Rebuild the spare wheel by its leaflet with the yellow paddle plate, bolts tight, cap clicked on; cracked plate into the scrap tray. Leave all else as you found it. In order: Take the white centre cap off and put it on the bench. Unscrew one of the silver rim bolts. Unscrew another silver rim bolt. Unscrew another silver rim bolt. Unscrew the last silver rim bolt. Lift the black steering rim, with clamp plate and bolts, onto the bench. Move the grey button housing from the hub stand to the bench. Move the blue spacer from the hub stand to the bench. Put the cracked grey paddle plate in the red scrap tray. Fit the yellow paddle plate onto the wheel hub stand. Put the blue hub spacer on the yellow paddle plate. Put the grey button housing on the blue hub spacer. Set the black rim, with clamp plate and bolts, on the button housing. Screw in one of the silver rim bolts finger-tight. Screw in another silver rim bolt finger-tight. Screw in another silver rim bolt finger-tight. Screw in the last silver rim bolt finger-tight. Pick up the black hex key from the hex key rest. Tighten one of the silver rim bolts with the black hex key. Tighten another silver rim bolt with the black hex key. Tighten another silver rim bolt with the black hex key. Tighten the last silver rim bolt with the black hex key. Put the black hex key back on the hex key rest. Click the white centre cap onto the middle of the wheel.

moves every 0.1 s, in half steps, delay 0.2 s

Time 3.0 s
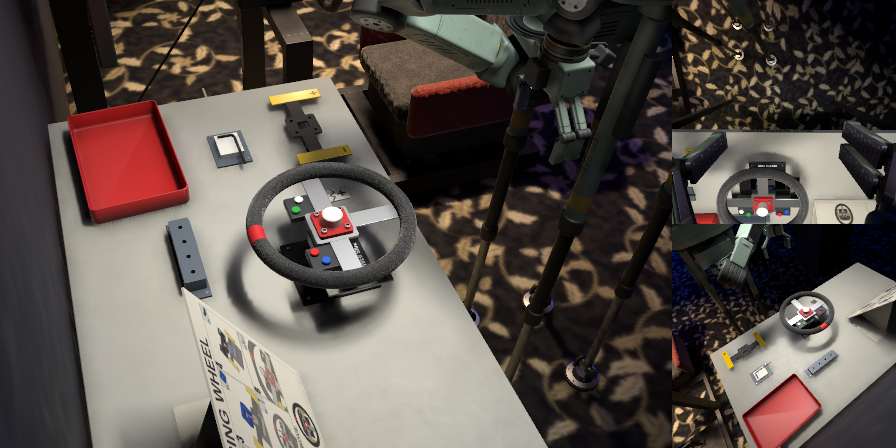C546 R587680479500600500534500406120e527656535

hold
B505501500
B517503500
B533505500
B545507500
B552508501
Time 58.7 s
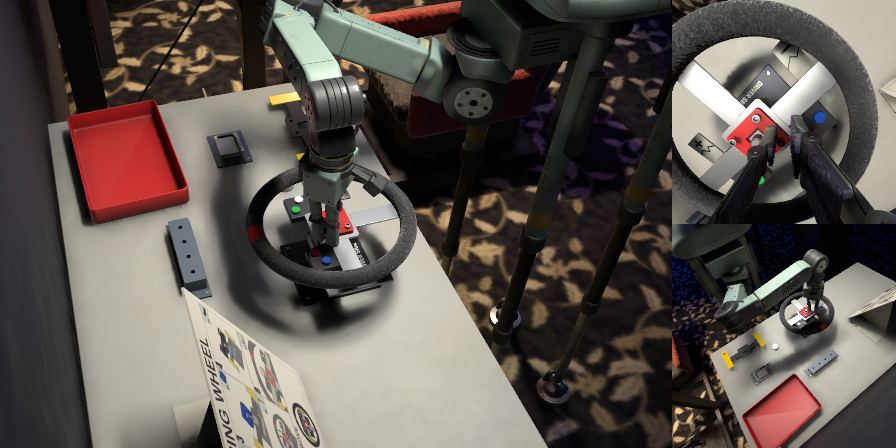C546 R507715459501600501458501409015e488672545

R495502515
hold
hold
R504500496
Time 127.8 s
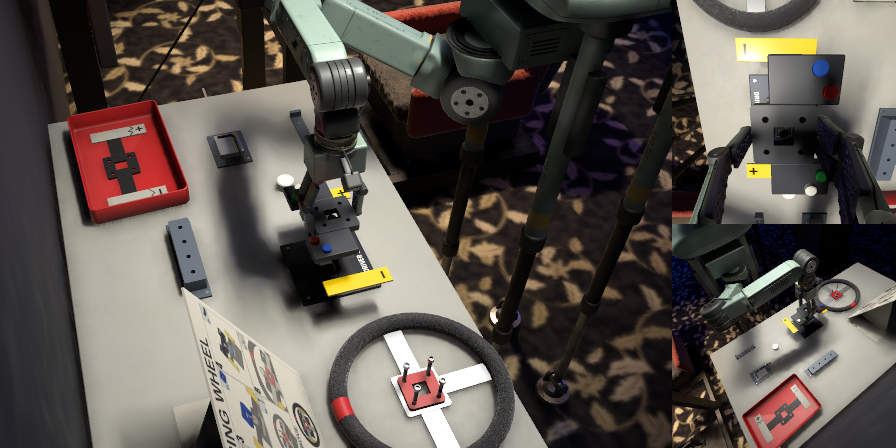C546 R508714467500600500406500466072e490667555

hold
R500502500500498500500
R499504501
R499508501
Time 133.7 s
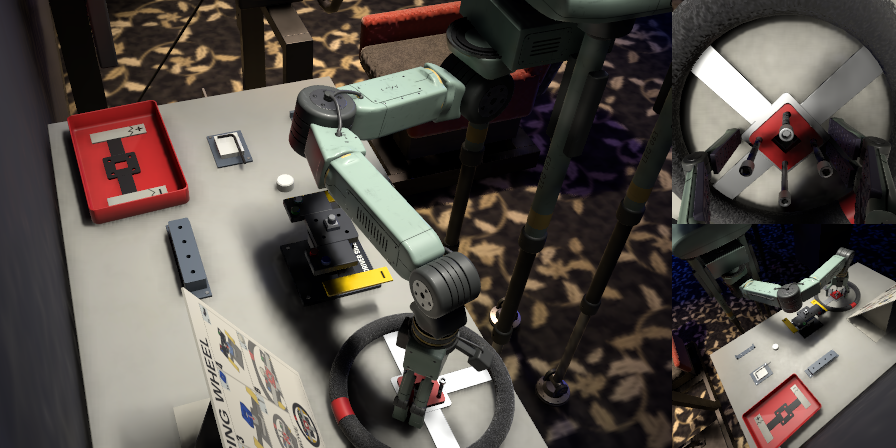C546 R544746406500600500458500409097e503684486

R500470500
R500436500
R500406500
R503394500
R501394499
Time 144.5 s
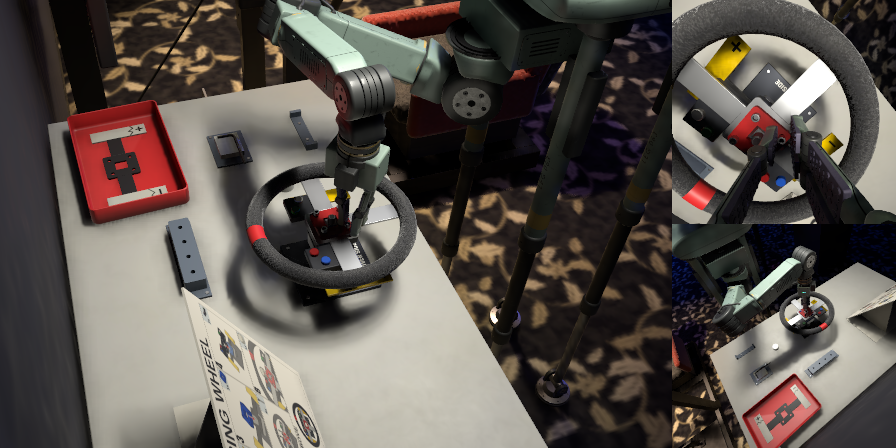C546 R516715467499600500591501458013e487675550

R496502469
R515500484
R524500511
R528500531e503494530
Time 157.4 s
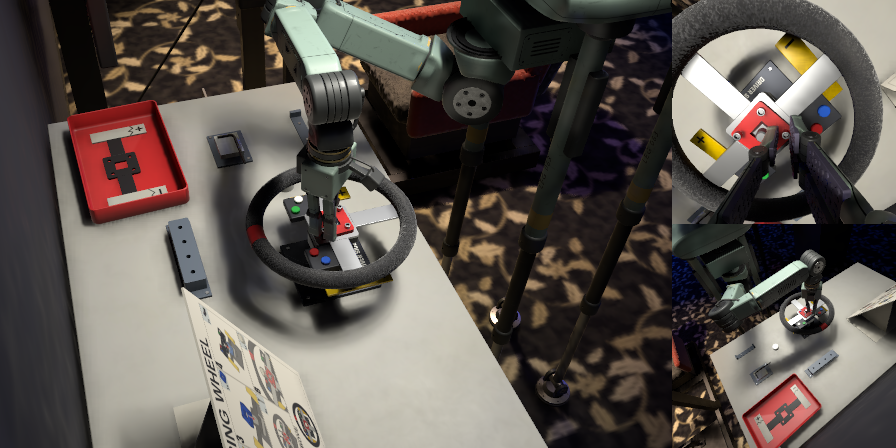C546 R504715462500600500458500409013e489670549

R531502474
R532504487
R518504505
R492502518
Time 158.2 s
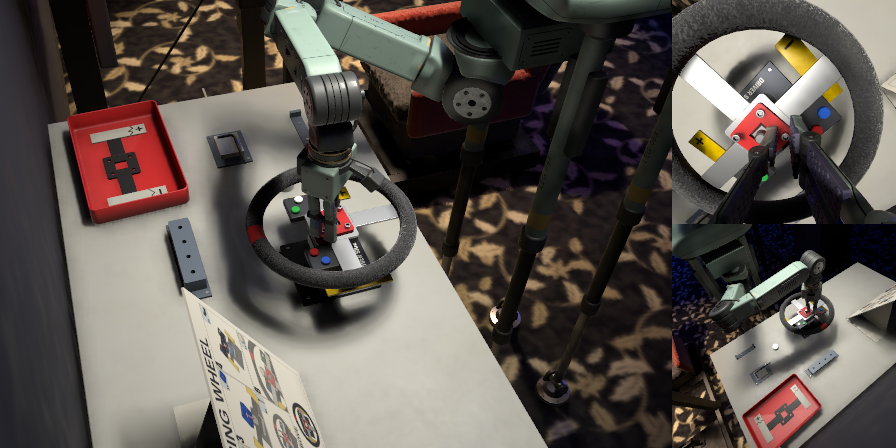C546 R504715462500600500458500409013e489670550

R531500474
R533500486
R525500501
R498500515
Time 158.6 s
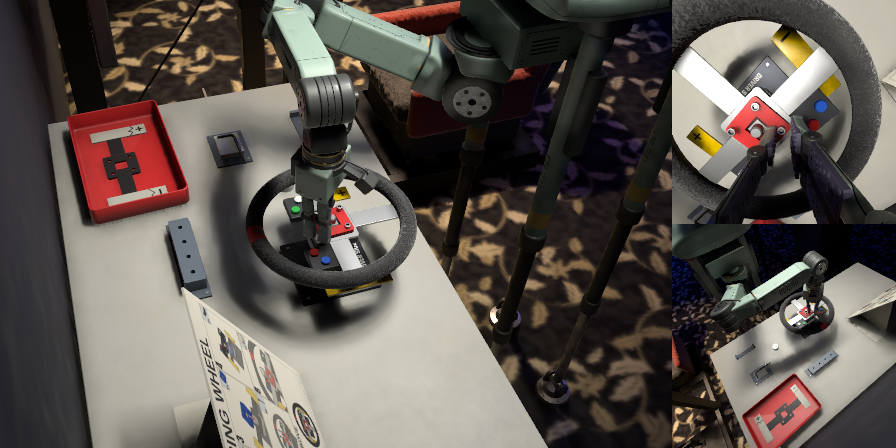C546 R506715460500600501457501410014e489669546

R468500521
R467500506
R484500485
R511502476
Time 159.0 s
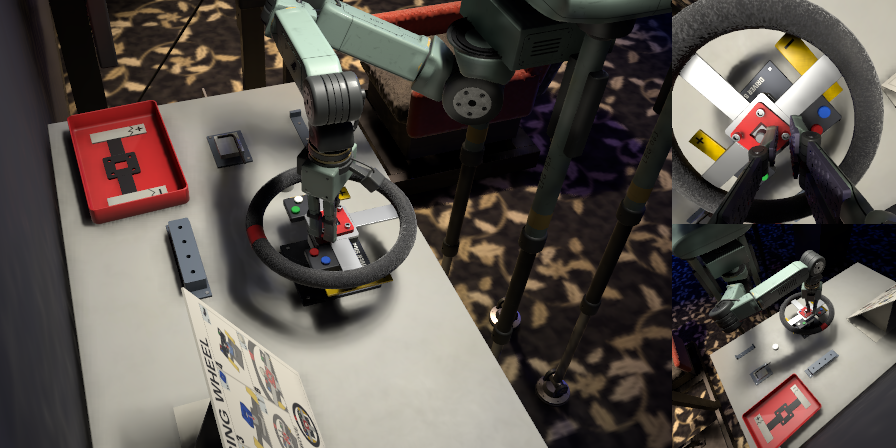C546 R504715462500600500458500409013e489670550

R531502474
R530504489
R518502505
R492502518
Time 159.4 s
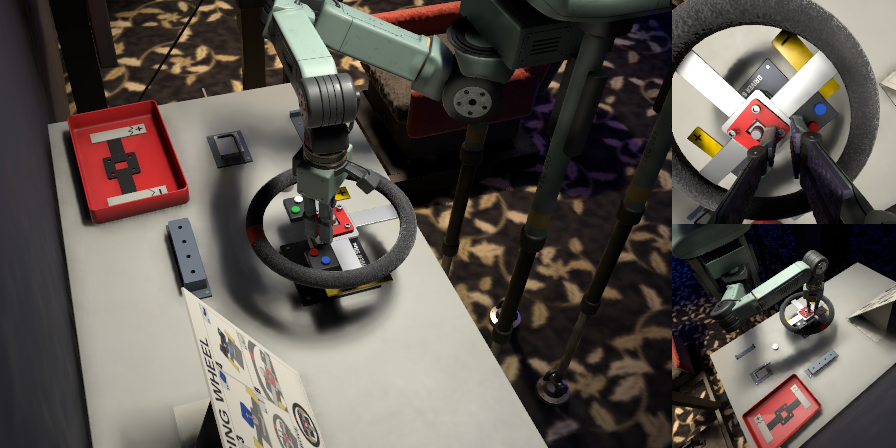C546 R507715459500600501457501410014e489669546

R468500521
R467502506
R482502486
R508500476
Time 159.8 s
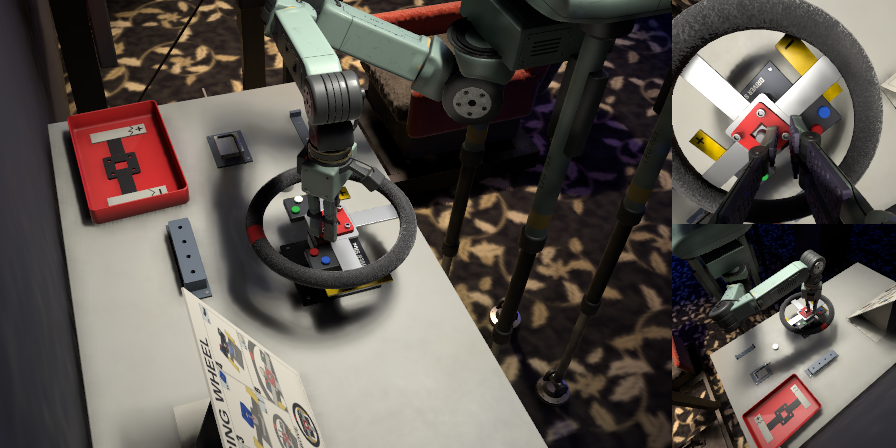C546 R505715462501600499458500409013e488670549

R529500476
R532500487
R518500505
R498500513
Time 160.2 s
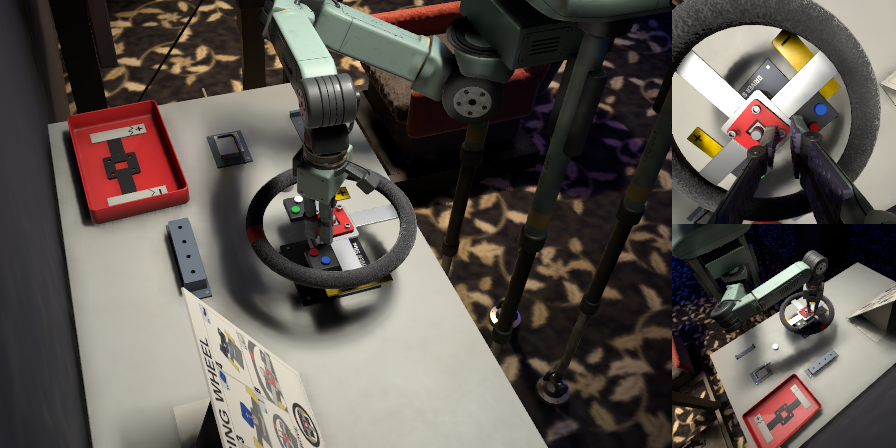C546 R507715459500600501457501410014e489669546

R483498511
R484500506
R493500501
hold
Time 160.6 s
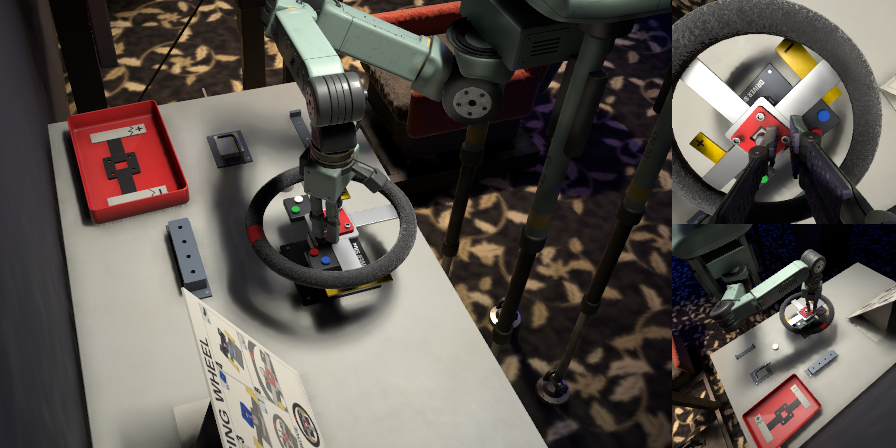C546 R506715461500600500457500410013e489670549

hold
R501482501500504500500
R500468503500514500500
R498474510500542500500
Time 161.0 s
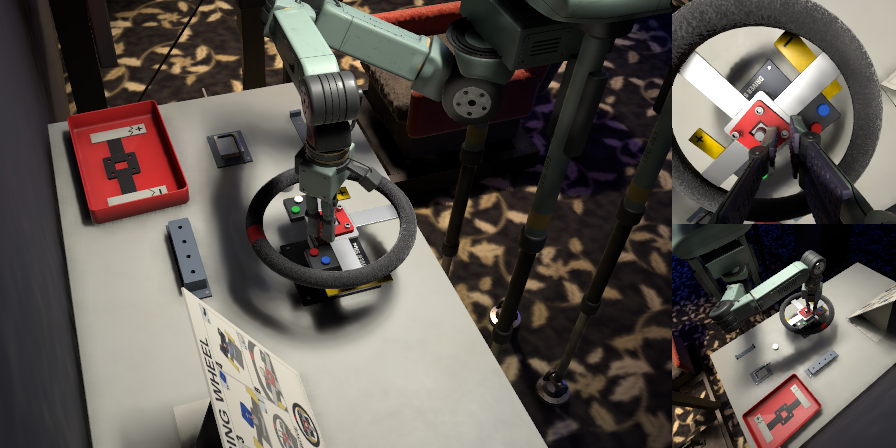C546 R506715461500600500457500410013e489669549

R495488518500570500500
R496496525500590500500e510486526
R496498528500604500500e502504526
R495500527500610500500e504502529
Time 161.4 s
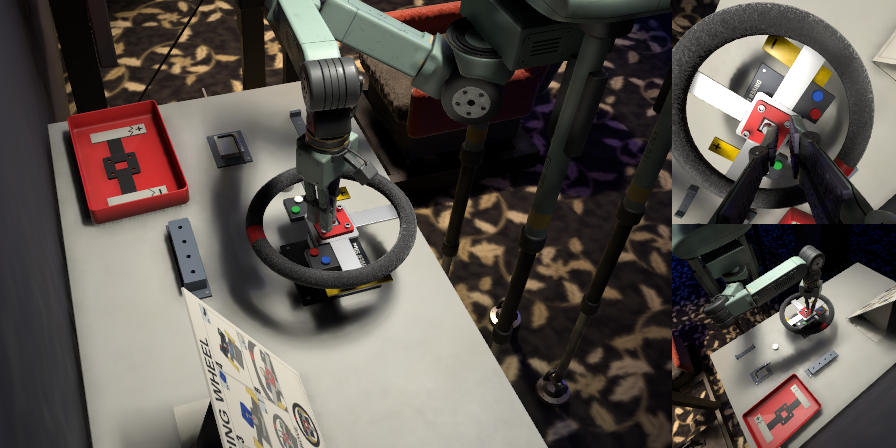C546 R505710464500600500426500432013e492664553

R495500527500606500500e506498527
R496500525500600500500e505502526
R496504522500586500500e509492524
R497510514501556499500e502502514
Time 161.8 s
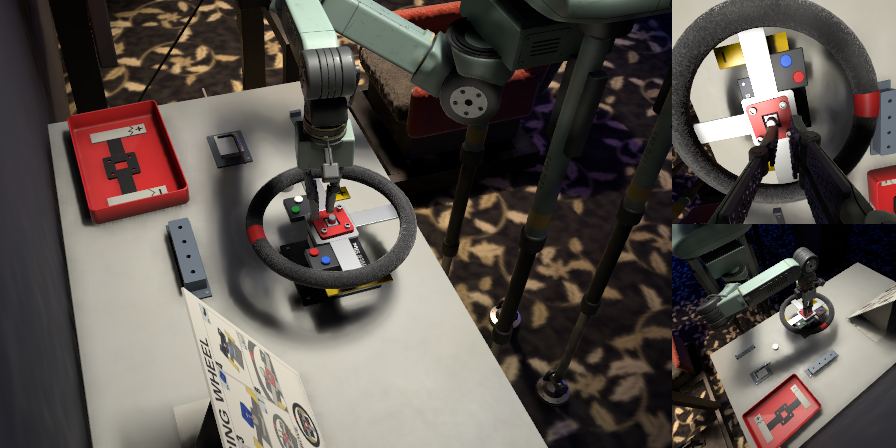C546 R504710470500600500400500506013e492664559

R498516507501532499500e490524504
R500524503e489528500
R500524500e493516501
R500514500e496508501
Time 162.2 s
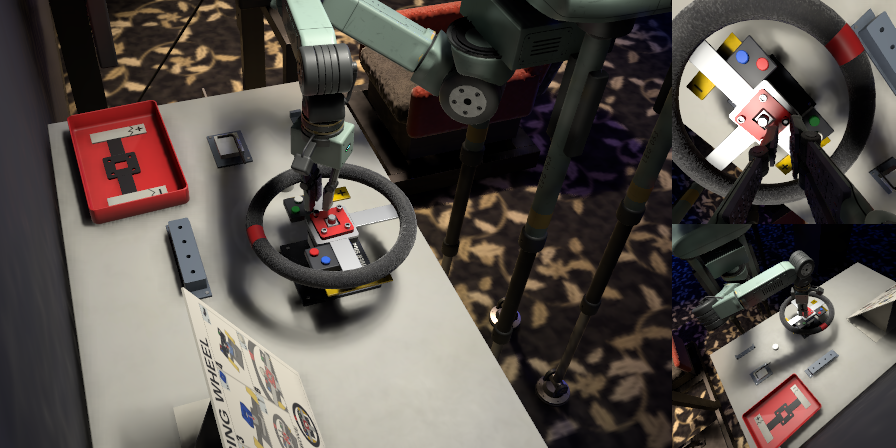C546 R503713472500600500409500542013e492667561

hold
R500500500500500500500
hold
R499500501
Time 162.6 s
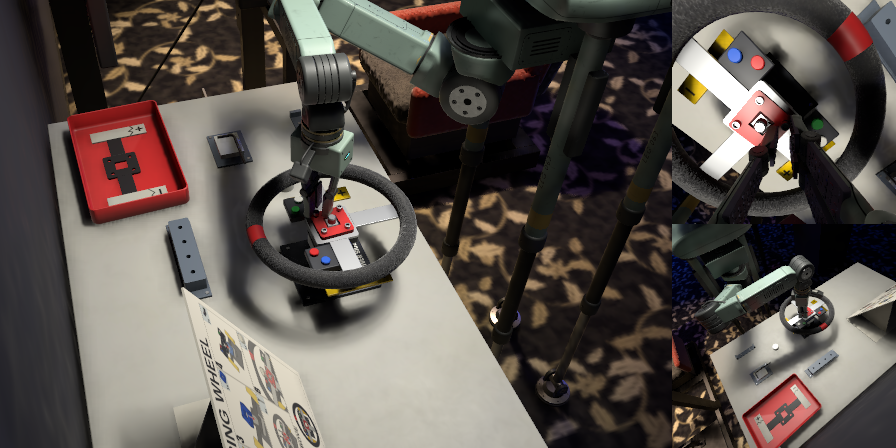C546 R503715472500600500409500543013e491668561

R491500505
R483500505
R478500485
R475500466
R486500467
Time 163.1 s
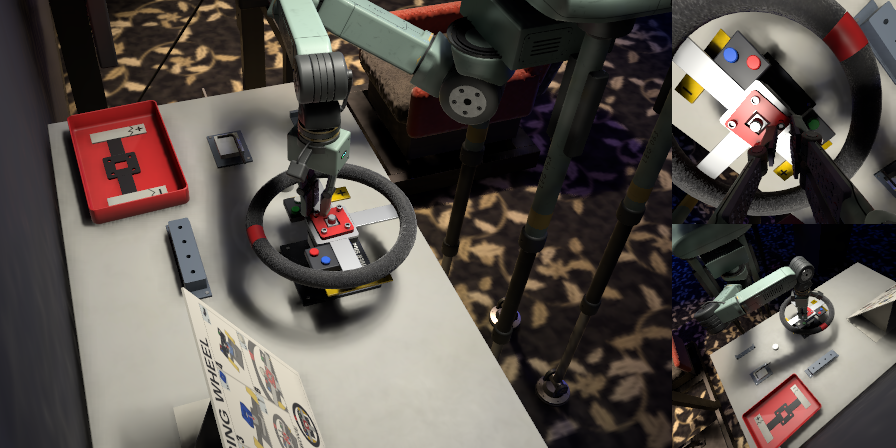C546 R502715472501600500409501542015e491669560

R505500485
R519498512
R521498532
R506500533
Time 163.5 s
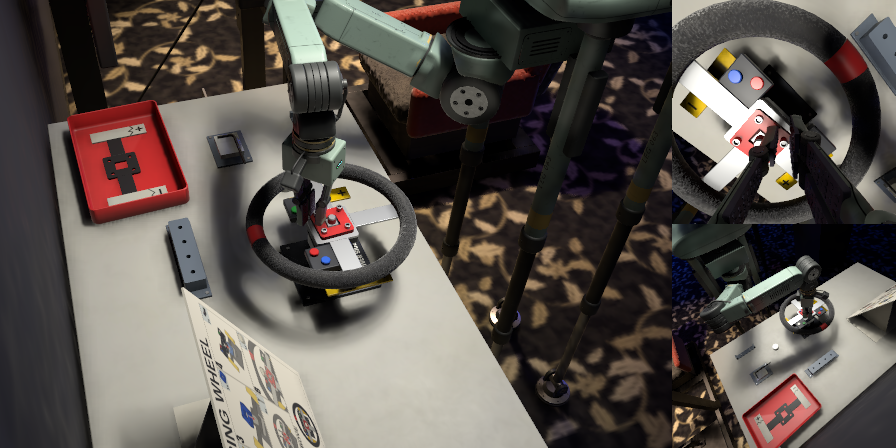C546 R502715469500600500409500542014e490668557

R488500519
R476500489
R473500468
R487500468500502503500
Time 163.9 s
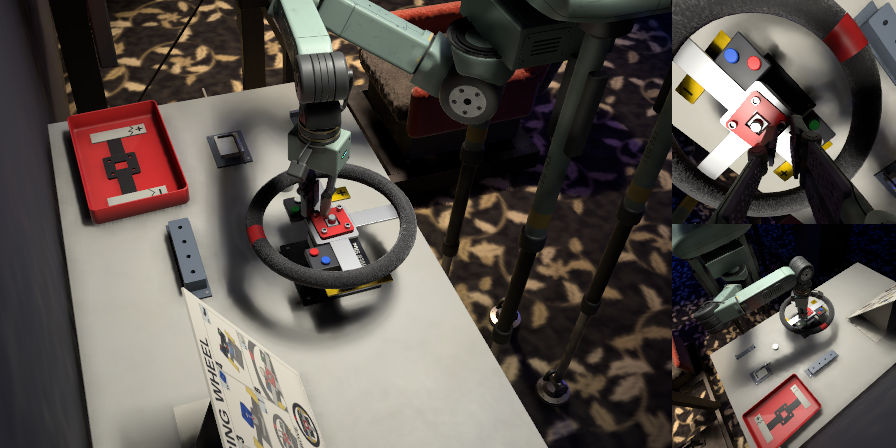C546 R502715472501600500409501542015e491669561

R505500485
R519500512
R520500531
R504500531
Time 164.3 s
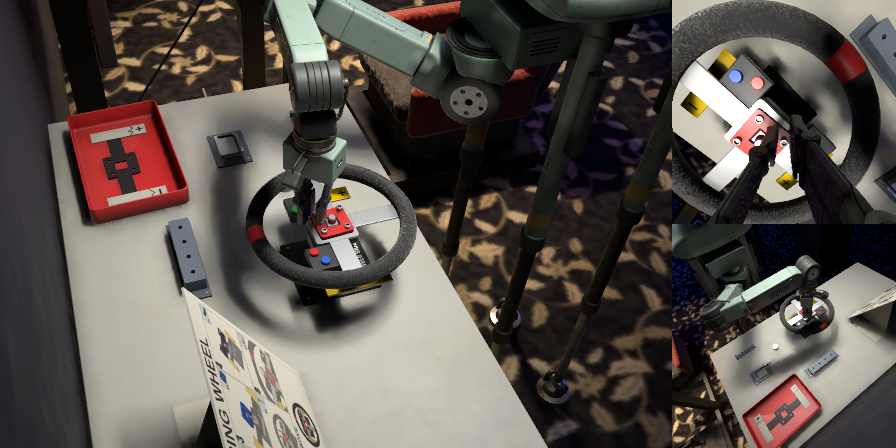C546 R502715469500600500410500543014e491668558

R488500516
R476500489
R474502469
R487502468
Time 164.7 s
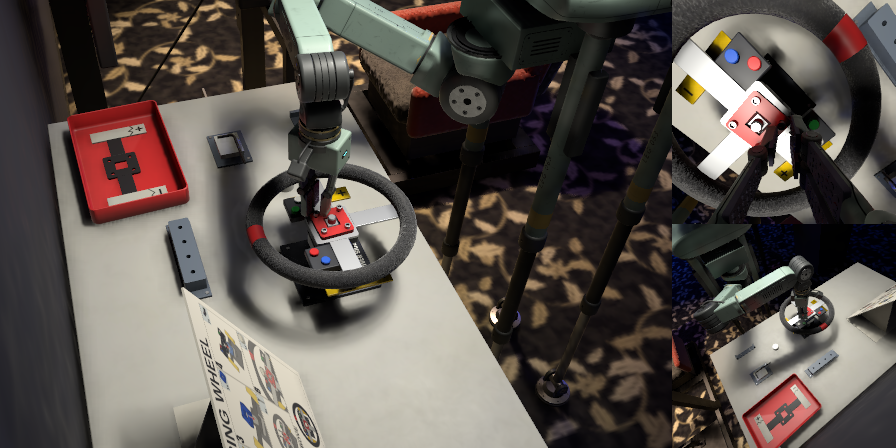C546 R502715472500600500409501542015e491668561

R505500485
R519500512
R521500532
R504500531
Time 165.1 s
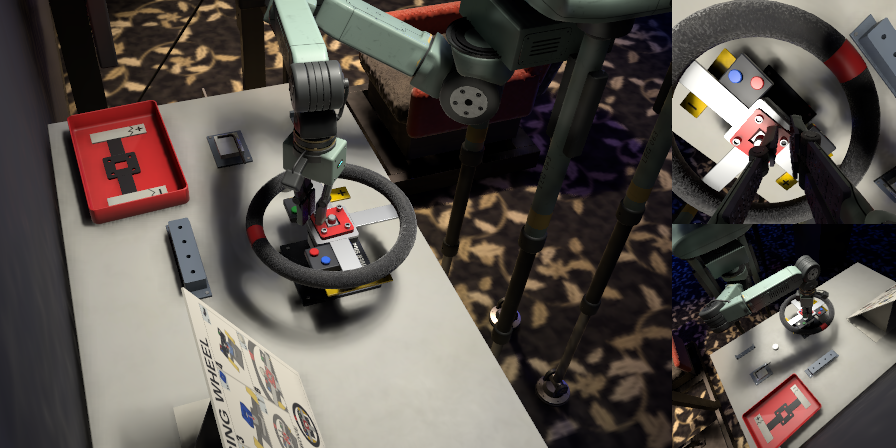C546 R502715469499600500410500543014e491667558

R487500515
R477500486
R475500466
R486500467
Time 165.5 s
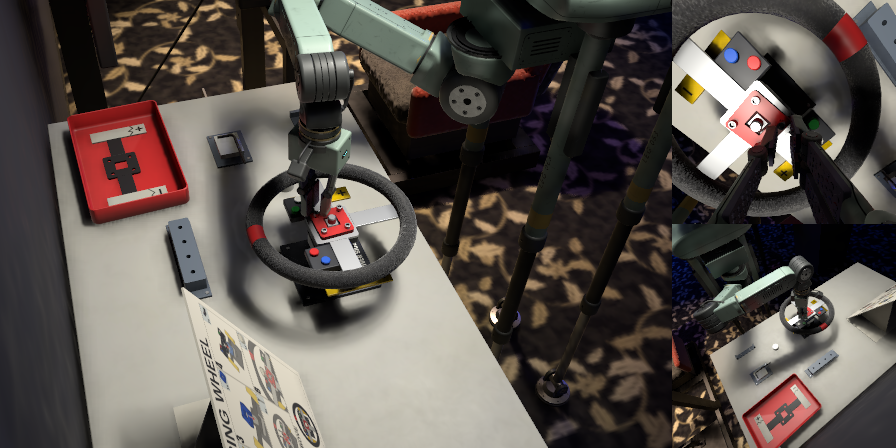C546 R502715472500600500409500542015e491668561

R505500485
R519500512
R520500531
R504500531
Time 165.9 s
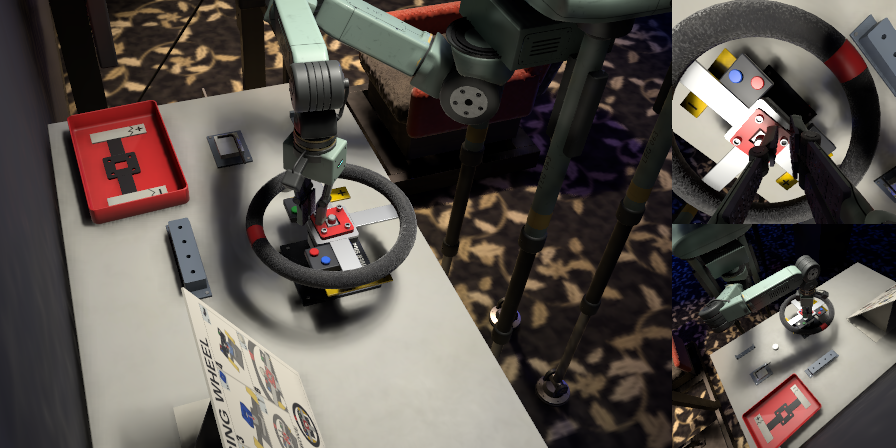C546 R502715469500600500410500543014e491667558

R486500518
R478500488
R473500468
R486500467
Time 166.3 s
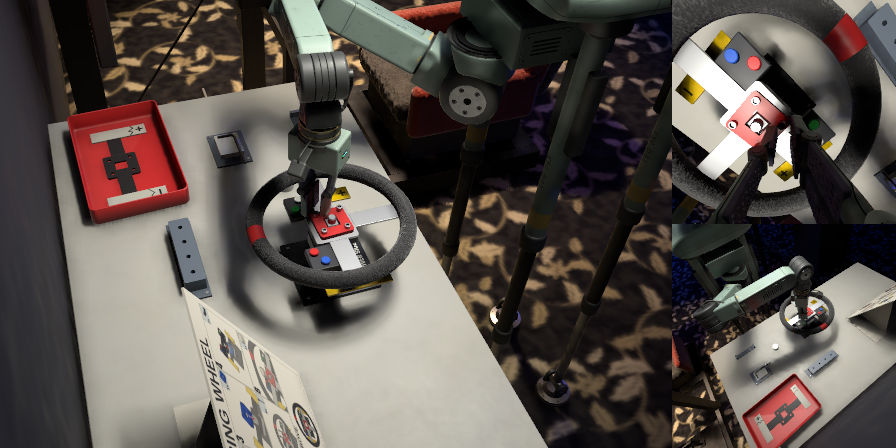C546 R502715472501600500409501542015e491668561

R506500483
R519500512
R520500531e504506529
R504500531
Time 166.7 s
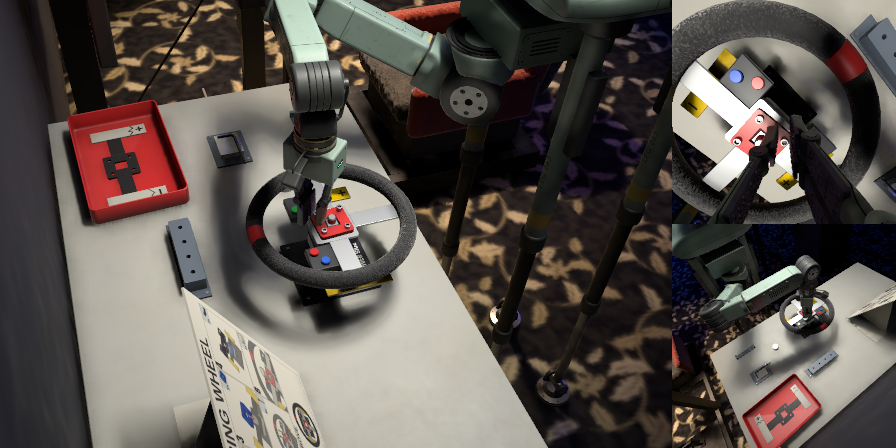C546 R502715469500600500410500543014e491667558

R486500518
R476500489
R474502469
R487502468
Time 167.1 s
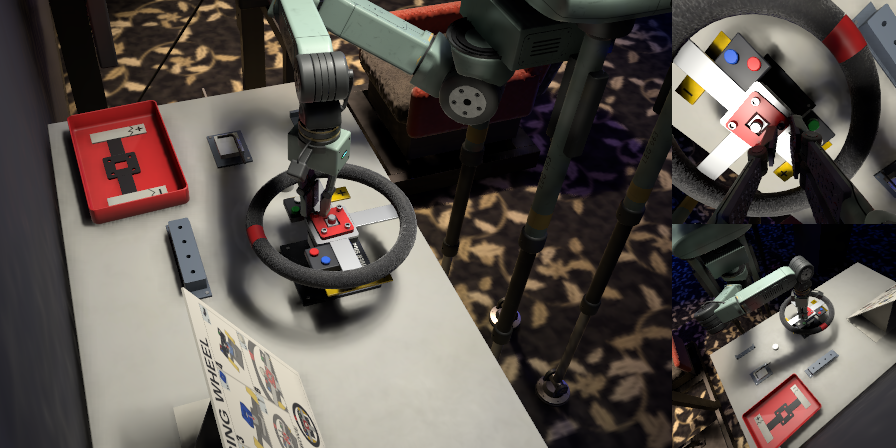C546 R502715472500600499409501542015e491669560

R505502485
R519502512
R521500532
R504500531
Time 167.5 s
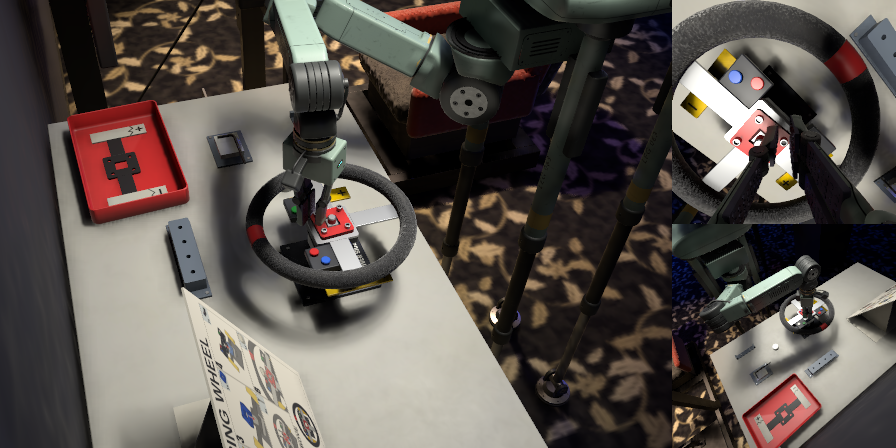C546 R502715469500600500410500543014e491668558

R488500519
R476500489
R474502469
R489504470
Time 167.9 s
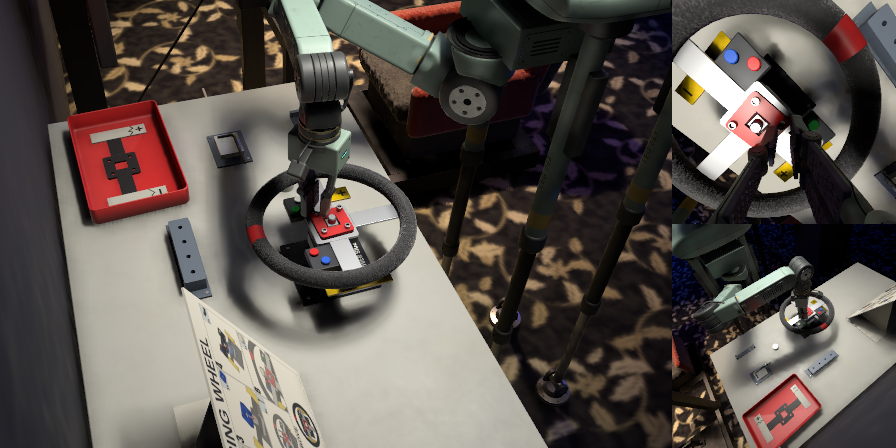C546 R502715472500600499409501542015e491669561

R505502485
R518502511
R521500532
R506500533
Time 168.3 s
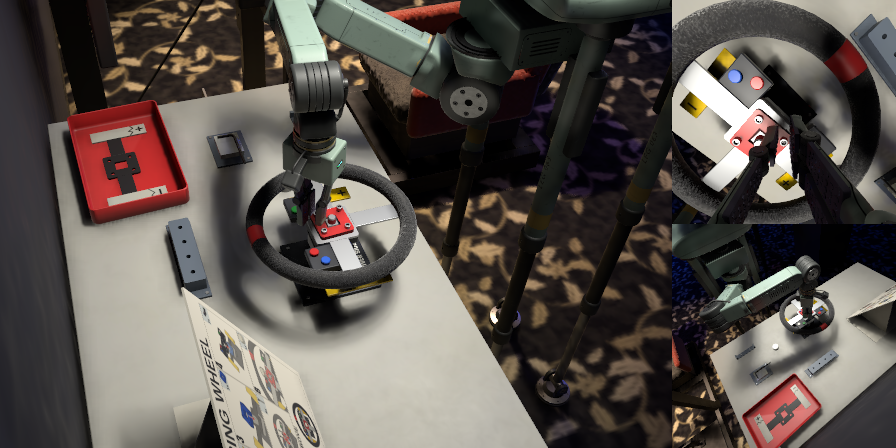C546 R502715469500600500410500543013e491668558

R486500518
R477500486
R475500466
R485502465
